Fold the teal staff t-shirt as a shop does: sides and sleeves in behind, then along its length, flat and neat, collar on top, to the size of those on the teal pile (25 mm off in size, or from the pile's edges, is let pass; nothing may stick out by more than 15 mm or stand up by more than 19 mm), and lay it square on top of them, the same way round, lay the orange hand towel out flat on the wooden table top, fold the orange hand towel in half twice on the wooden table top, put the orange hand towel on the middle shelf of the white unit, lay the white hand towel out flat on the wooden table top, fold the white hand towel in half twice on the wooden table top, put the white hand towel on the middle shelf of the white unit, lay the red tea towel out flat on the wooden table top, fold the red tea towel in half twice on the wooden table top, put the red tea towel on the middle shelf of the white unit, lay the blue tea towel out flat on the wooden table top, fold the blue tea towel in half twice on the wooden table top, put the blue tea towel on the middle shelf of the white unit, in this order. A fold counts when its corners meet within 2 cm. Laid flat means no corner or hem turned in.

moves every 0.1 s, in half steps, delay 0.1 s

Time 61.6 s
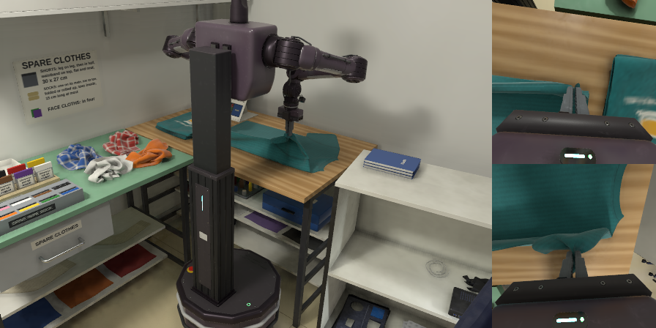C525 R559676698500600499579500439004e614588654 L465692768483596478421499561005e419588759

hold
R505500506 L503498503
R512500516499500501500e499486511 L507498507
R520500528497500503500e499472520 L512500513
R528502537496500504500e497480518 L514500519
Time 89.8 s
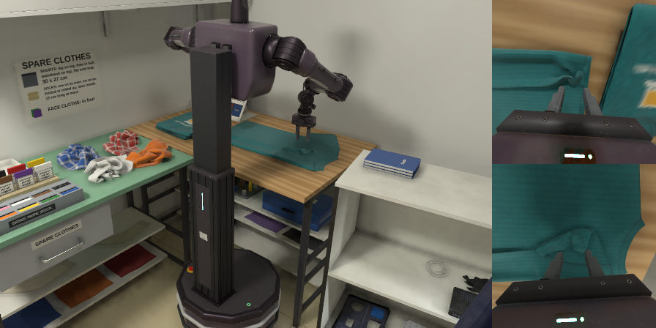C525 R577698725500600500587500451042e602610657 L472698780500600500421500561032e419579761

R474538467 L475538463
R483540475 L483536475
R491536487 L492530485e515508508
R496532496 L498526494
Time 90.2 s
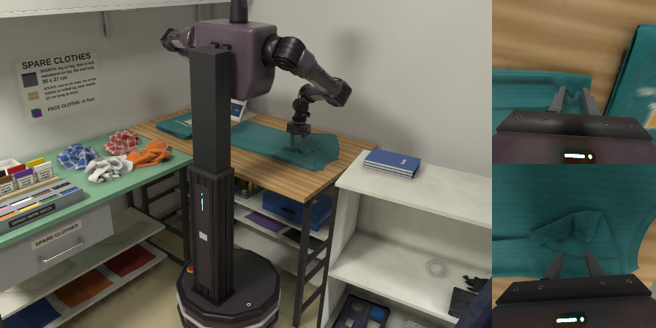C525 R573705720500600500587500451042e600614654 L468705775500600500421500561032e419581761

R497530497 L500522500
R500524497 L501518499
R503514500 L501514499
R505506506 L507510505
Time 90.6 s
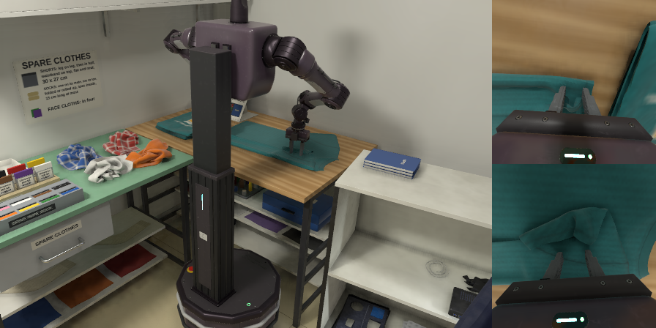C525 R573712720500600500587500451042e598616655 L468711775500600500421500561032e422583762

R510500518 L512508513
R518498529 L517504519
R522500534 L518502524
R522500534 L517502522
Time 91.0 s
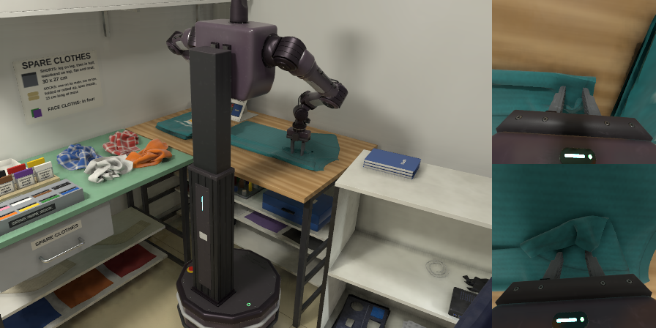C525 R576712725500600500587500451042e596615659 L471712779500600500421500561032e426585764

R522498531 L516500518
R522496531 L515498516
R522498534 L516498518
R522500534 L516498518
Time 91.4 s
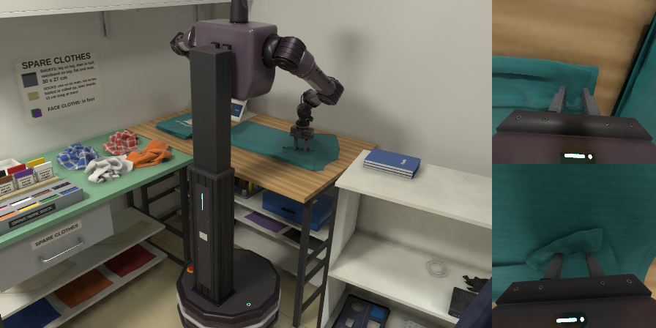C525 R581712733500600500587501451042e593613666 L475713783500600500421500561032e430586765

R523498535 L514498519
R523498535 L516498518
R525498534 L516498518
R525498534 L516498518e528502510
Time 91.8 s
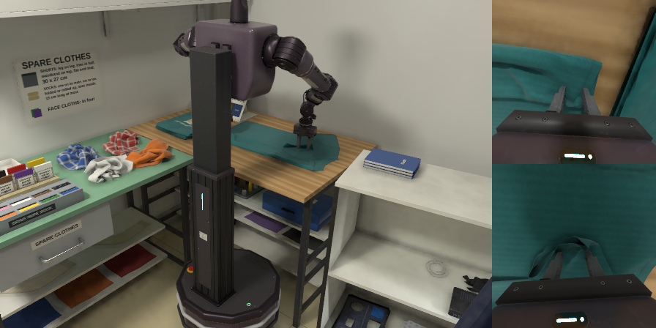C525 R586712742499600500587501451042e587611675 L478713788500600500421500561032e433587766

R525498534 L517498519
R525492540503500497500 L516498518
R519490531504500496500e442482543 L511498512
R511496509501500499500e474494515 L508498509
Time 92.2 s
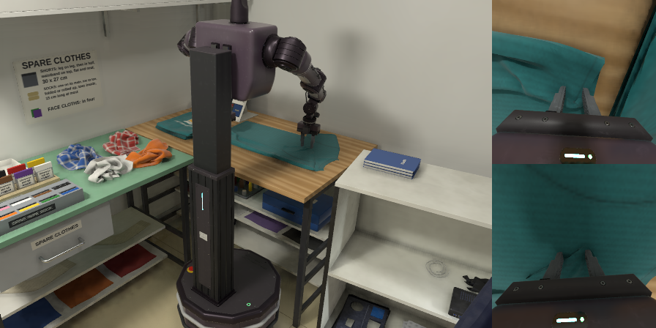C525 R592712752501600502587501452042e575606686 L482713793500600500421500561032e437588768

R509504495e488500505 L510496505
R508502501497500500500e493498504 L511496506
R513498512e499504499 L513498515
R516496518e499516490 L516498521
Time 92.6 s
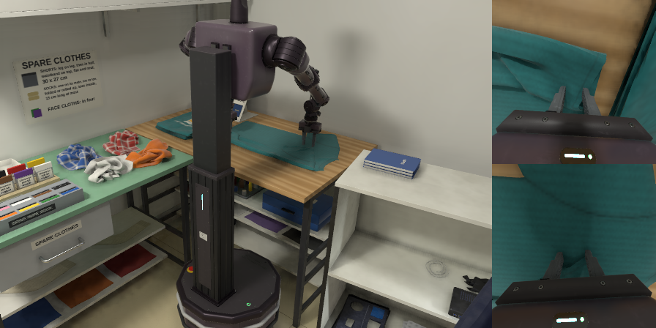C525 R594713754500600500587500451042e573606687 L484713795500600500421500561032e440588768

R520488520506504495500e505530479 L520490522
R523478517513508491500e515540465 L521480524
R522466515516506488500e518548454 L523466525
R516454512515506490500e517542453 L521454524
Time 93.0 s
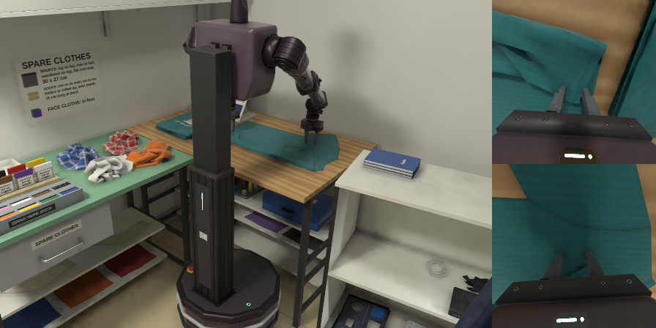C525 R599709760506600507585499448042e576615679 L489709802500600500421500561032e444587769

R509456508513506491500 L517456522
R507464507510504494500 L510468515
R501480504 L507482507
hold
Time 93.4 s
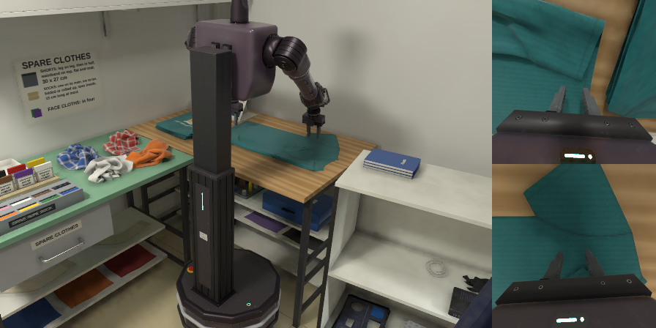C525 R601702761511599513584498445042e578620672 L491702805500600500421500561032e445585770

R500496497
hold
hold
hold
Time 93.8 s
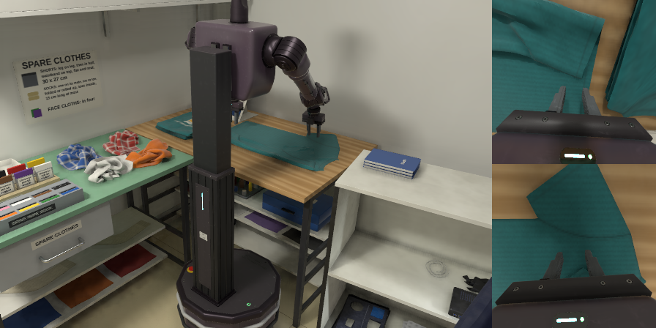C525 R601702762511599513584498445042e578620672 L492702806500600500421500561032e445585770

hold
L501498499
hold
hold
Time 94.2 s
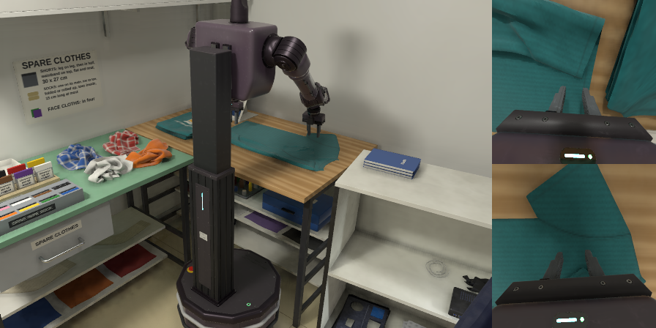C525 R601702762511599513584498445042e578620673 L492702806500600500421500561032e446585770

hold
L490498482500500500506
L481498466500500500516
L473500452
L471502446500500500523
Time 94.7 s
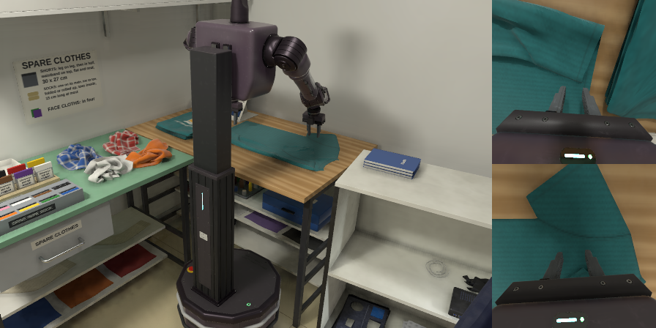C525 R601702762511599513584498445042e578620672 L489702801500600500421500561032e440584769

L472506450
L477510459
L482520468
L485528474
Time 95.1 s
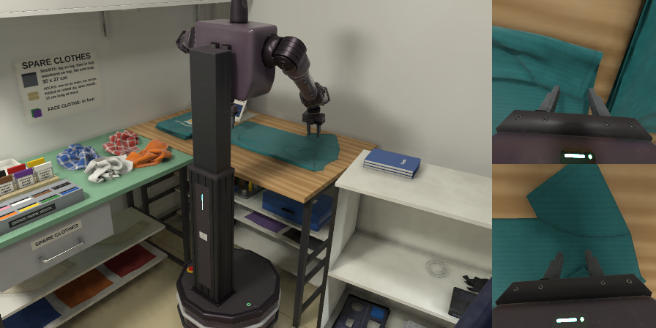C525 R601702762511599513584498445042e578620673 L483704792500600500421500561055e434584767

L488532481e513510502
L494530487
L498524491
L498518494
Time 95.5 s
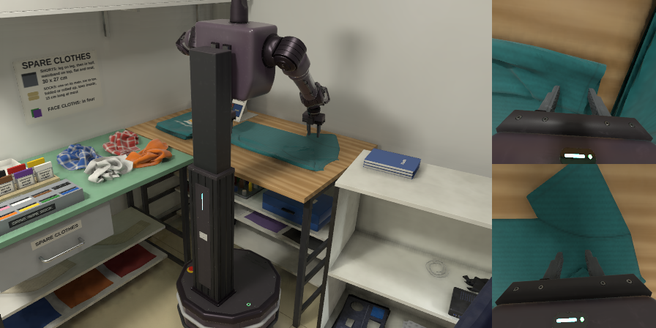C525 R601702762511599513584498445042e578620673 L481712788500600499421500561055e435587767

L499508496
L495502494
L491500490
L487500485
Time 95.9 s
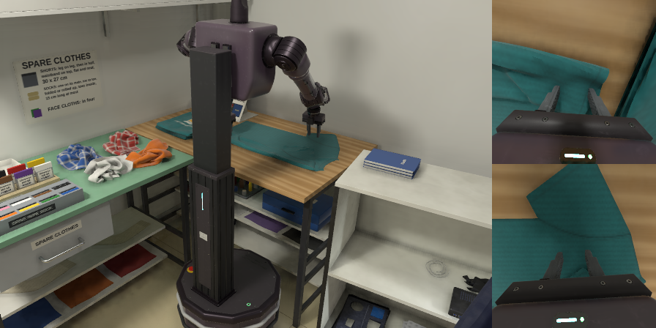C525 R601702762511599513584498445042e578620673 L480713788500600500421500561055e435587767

L484500482
L481500479
L477500477
L477500477
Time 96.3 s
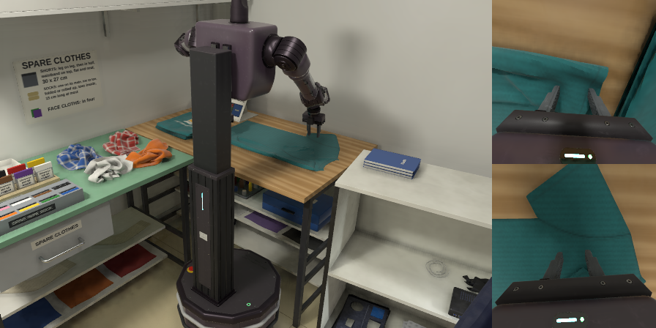C525 R601702762511599513584498445042e578620673 L477713784500600500421500561055e431586766

L479498479
L484500482
L492500488
hold
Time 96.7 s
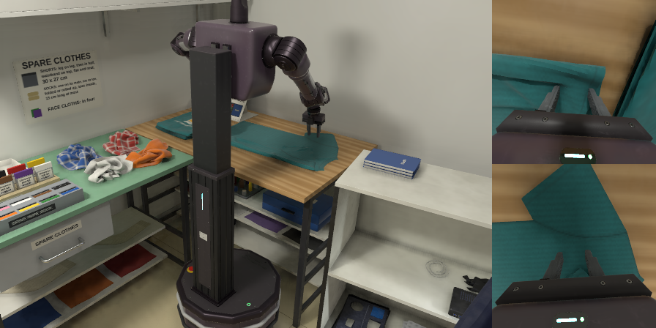C525 R601702762511599513584498445042e578620673 L474713781500600500421500561055e428586764

hold
L497492497
L497484497
L501476499
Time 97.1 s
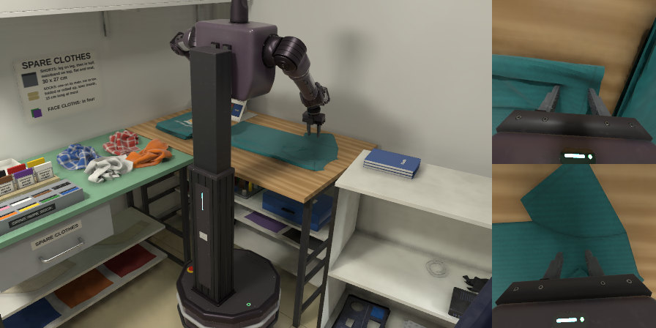C525 R601702762511599513584498445042e578620673 L473711781500600499421500561055e427585764

L503468500
L503464500
L503464500501500499497
L507462507506500498500
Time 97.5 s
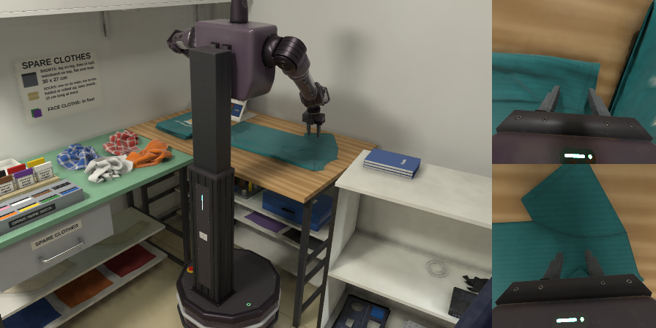C525 R601702762511599513584498445042e578620673 L474705781500600500421500561055e424582763

L513462515507500496500
L523460525507500493500
L532460536507500493500e508488506
L540460548509500495497e519488512
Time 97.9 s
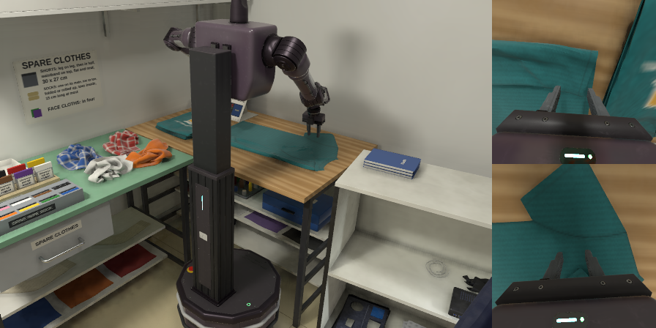C525 R601702762511599513584498445042e578620673 L478696787505600506421500561052e421579762

L549460558509500495494e527494516
L556458566507500493500e536496519
L557458567507500493500
L549464558507500496500
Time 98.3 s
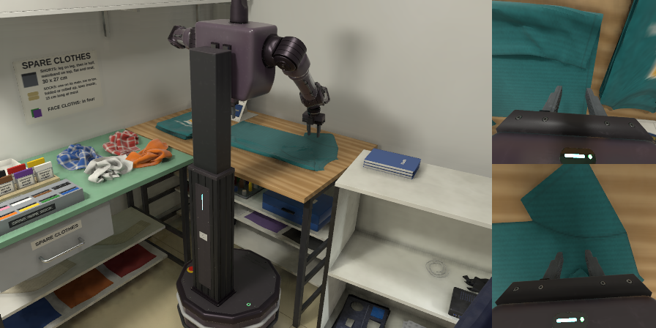C525 R601702762511599513584498445042e578620673 L491687804510599512421500561046e428577766

L536474540506500498500
R499498496 L519484521
hold
hold
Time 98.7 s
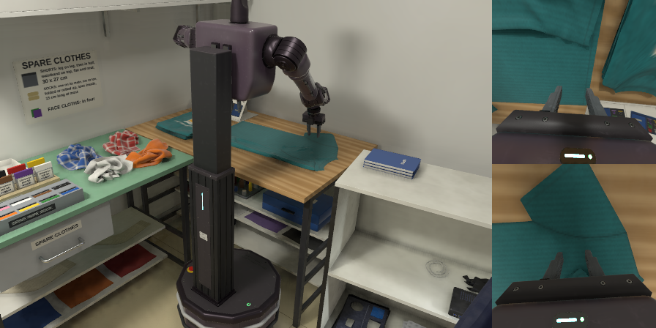C525 R601702762511599513584498445042e578620673 L495684808510598514421500561046e431577767

L500498497
hold
B506502500
B517505500
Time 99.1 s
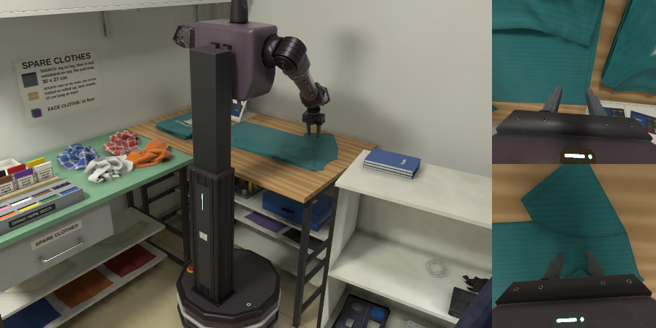C525 R601701763511598514584498445042e578620673 L495684809510598514421500561046e432577768

B527509500
B533511500
B535511499
B531510499
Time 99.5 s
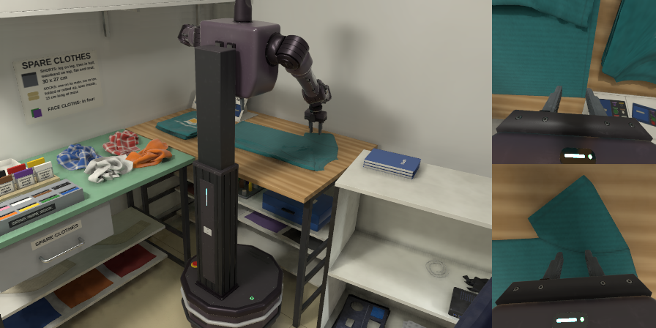C525 R607702778511599513584498445042e583620687 L502685825510599514421500561046e437577781

B523507500
B512504500
hold
hold
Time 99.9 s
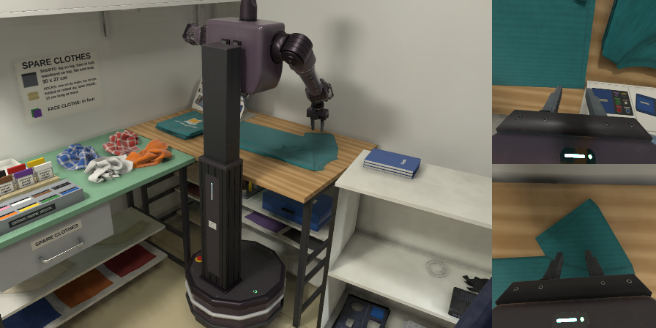C525 R609702782511599513584498445042e586621692 L503684828510598514421500561046e439577788

hold
hold
hold
hold
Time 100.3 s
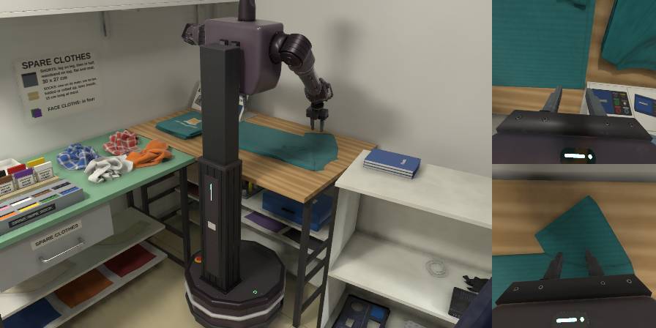C525 R609702782511599513584498445042e586620693 L503685828510598514421500561046e439577787

hold
hold
hold
hold
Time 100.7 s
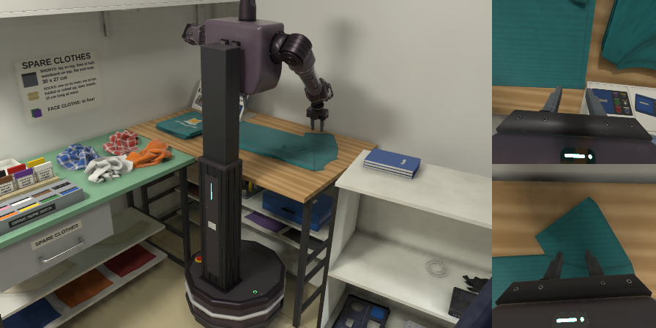C525 R608702782511599513584498445042e586620692 L503684828510598514421500561046e439577787

hold
R500496497e500502506 L501498499e504506502
Re503514503 L500496497e501512501
Re501522501 Le497516500
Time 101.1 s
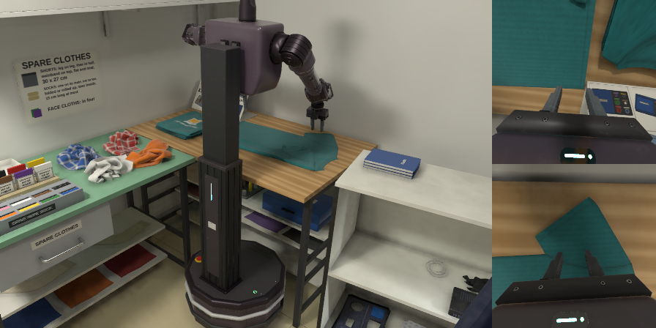C525 R609702782511599513584498445042e586622692 L503684828510598514421500561046e439578787

R499496496e501526501 Le497520500
Re501530504 Le497524500
Re501534504 Le497528500
Re500534506 Le497528500
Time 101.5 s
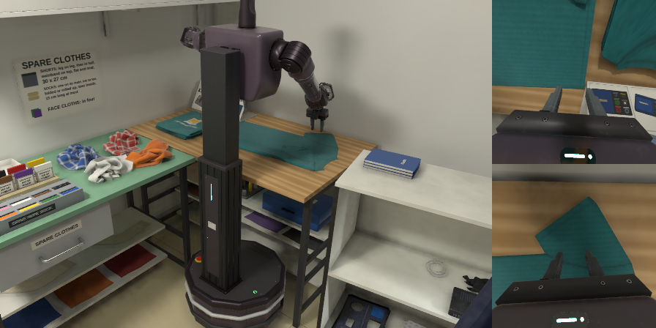C525 R609702782511598513584498445042e587630691 L503684828510598514421500561046e436583787

Re498534507 Le497528500
Re497534508 Le497528500
Re497530508 Le500528500
R500498497e498526510 L500498497e501526501
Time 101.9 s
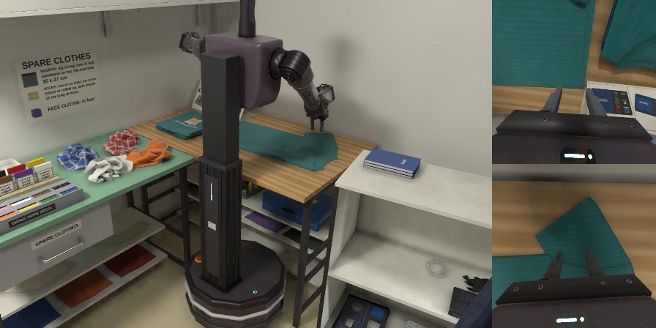C525 R608702782511599513584498445042e586639691 L503684828510598514421500561046e434589786

Re498520510 Le503522500
Re499514508 L500500497e504516502
R499500496 Le505510503
hold
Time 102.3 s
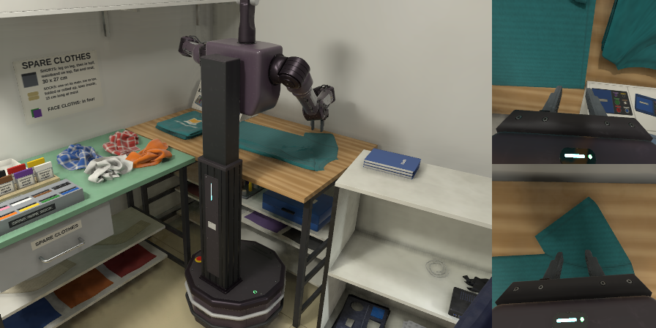C525 R609702782511599513584498445042e585644692 L503684828510598514421500561046e433593785

hold
R500498497
hold
hold
R503498497501500499500 L501500499500508503500
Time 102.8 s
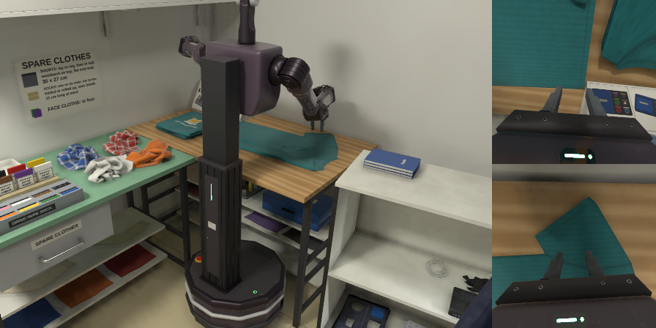C525 R609702782511599513584498445042e585644692 L503684828510598514421500561046e434593785

R504498499 L503502500498516504500
R508498501504500499500 L504506502500522506500
R513496502507500496500 L505508503499528508497
R515496502507502496500 L505508503499532508500
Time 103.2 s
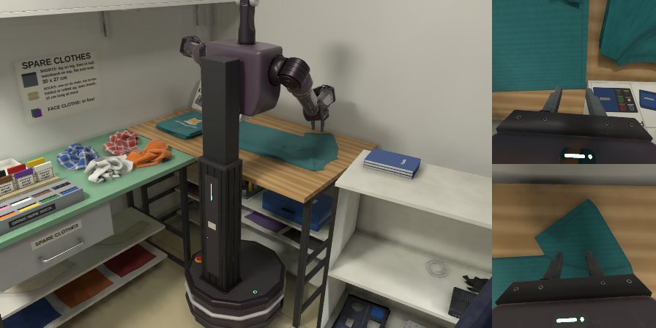C525 R610702782512598516583499445042e586644691 L504686829508599512430497571046e437593787

R515496502506502498500 L505506503499534508500
R513494502506500498500 L504508504498532510500
R513494502506500495500 L504508504498532510500
R514496504506502495500 L505508503499532508500
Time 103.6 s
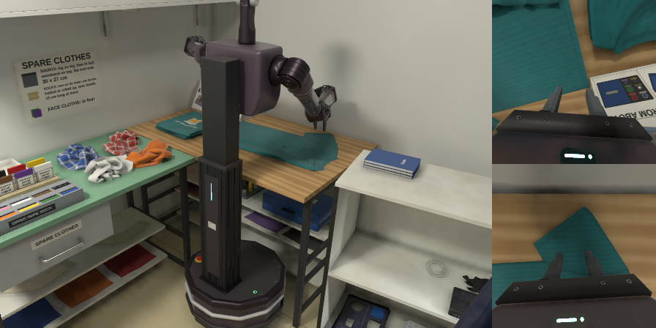C525 R614701784516597520583498444042e588644689 L505688831504600509453494588046e443593789

R514496504507502496497 L505506503499532508500
R514496504507500496500 L504506504501532510500
R514496501506500498500 L504506504501534510496
R514494504506502498500 L505508503498534510500e541494510
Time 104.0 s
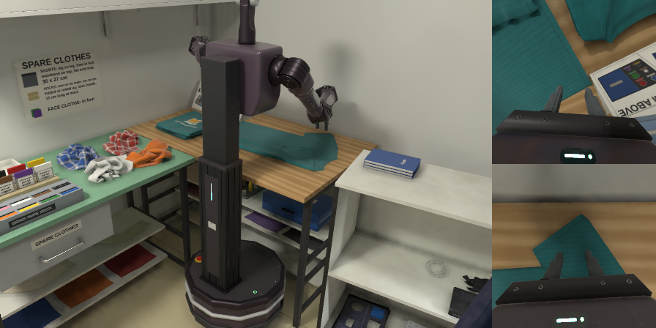C525 R617701785518595524583498444039e590644687 L506690832499600508474492596040e448593791

R512494505507502496500 L507508505498532510500
R513496502507500496500 L504506504499532508500
R514498501506500498500 L503508503499532508500
R513496502506502498500 L505506503499532508500
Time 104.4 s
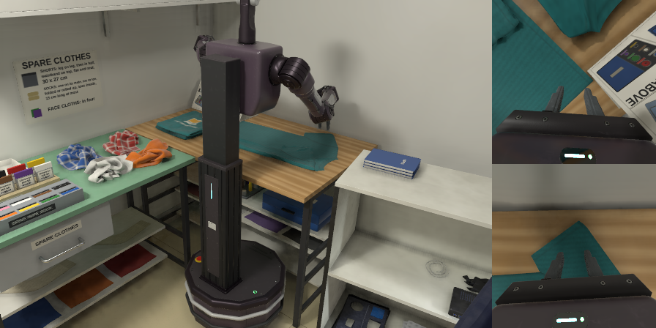C525 R620700786521594528582499443039e592644686 L507692834494600507500493600040e455592792

R514494504506502495500 L505508503498532510497
R514496501506500495500 L504508504498532510500
R514496504507500496500 L505508503499532508500
R513496502506502498500 L505508503499532508500
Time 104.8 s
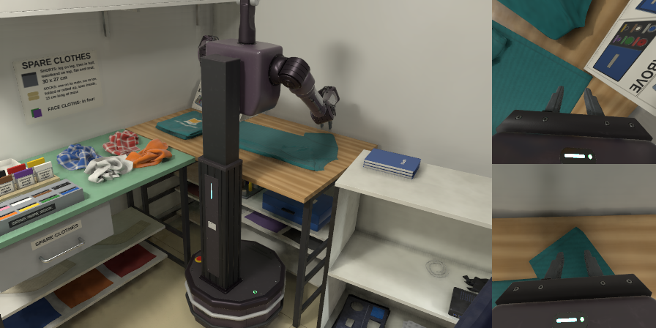C525 R623699788524592532582499442039e594643684 L508694835489599508525495597037e461592793

R513494502506502498500 L504506504501532510500
R514494504507500496500 L505506503499532508500
R515496502507500496500 L505506503499532508500
R511498501 L504506502499526508500
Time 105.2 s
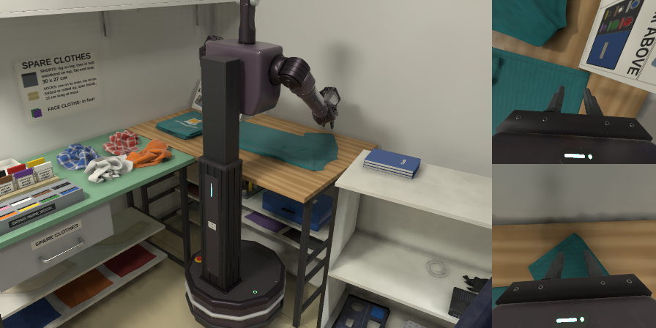C525 R626699789527589537581500441039e595643683 L510697837484598511551499586037e466592793

R506498500503500497500 L503504500500518506500
hold
R500498497 L500498497500502500500
hold
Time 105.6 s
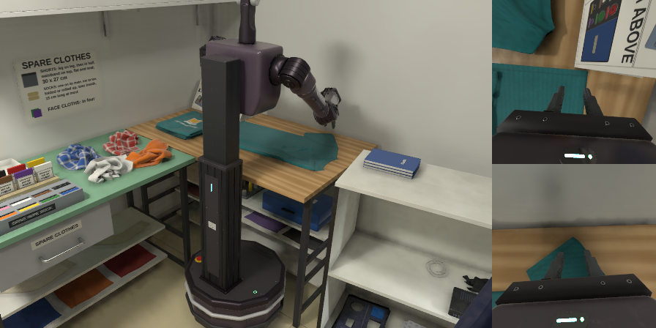C525 R627699790528588538581500441039e596643682 L510697837483598512558500582037e468593793

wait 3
R500498497
hold
R500498497
hold
hold
R503506503 L500508503
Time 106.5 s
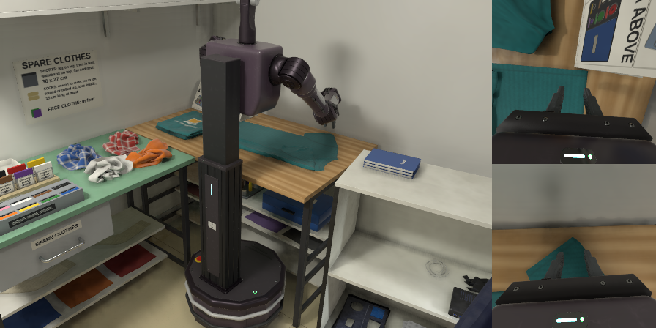C525 R627699790528588538581500441039e596643683 L510698837483598512558500582037e468593793

R505516512500502500497 L499520511
R509526519 L500530518e534520496
R511530522 L501536523e541526495
R512530519 L502536520e540528494
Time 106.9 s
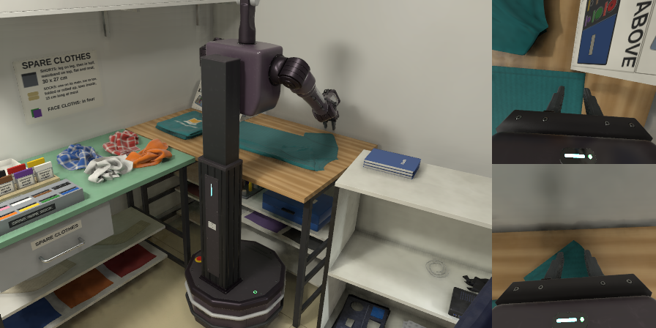C525 R630705795528588537581500441036e595640688 L510705842483598512558501582037e473596793

R508526515 L500532516
R504522507 L499526508
R501520501 L499522501
R501514499 L500516500
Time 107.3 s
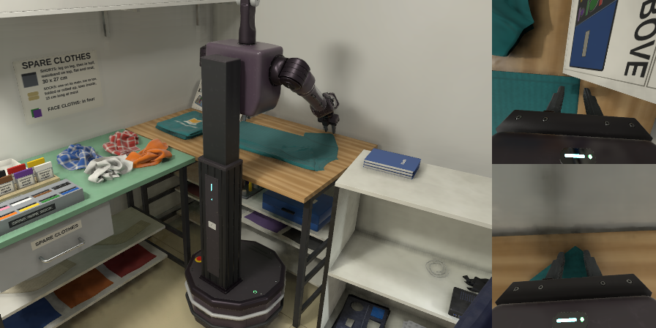C525 R631711798528588538581500441036e593637693 L511711845483598512558500582037e478601792

R499514496 L500514497
R500512494 L500512497
R499510496 L499510496
R499506496 L499506496
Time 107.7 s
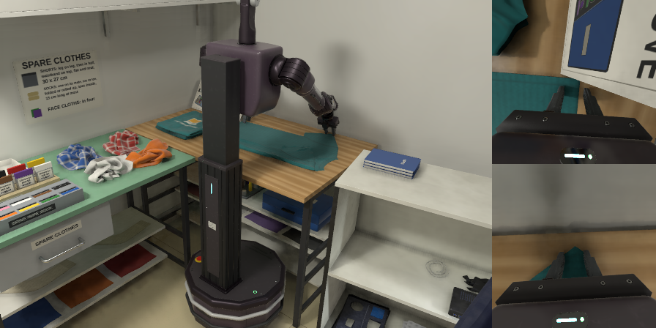C525 R631713798528588538581500441036e592636695 L511714845483598512558500582037e480604791

R498506494 L499506496
hold
hold
R498506494499500501494 L498506494500500500495
R496506493499500501490 L496506493501500499490
